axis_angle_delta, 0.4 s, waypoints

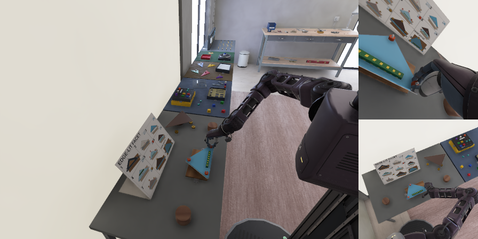R 440 -202 815, 0 0 -100, 100 0 0, 8, tips 13 28 105, 21 48 106, 6 50 105, -9 36 47, -18 35 43. Base. Camera 276 492 1501, 37 -72 -59, -90 -43 -3

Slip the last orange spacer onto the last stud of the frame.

position: 0.1 0.0 0.8; gripper: 2.6; thumb: 0.0 -1.1 -0.1; index: 0.0 1.4 -0.1; middle: 0.0 1.2 -0.1; ring: 0.0 0.0 0.1; little: 0.0 0.0 0.1
base: 0.0 0.0 0.0
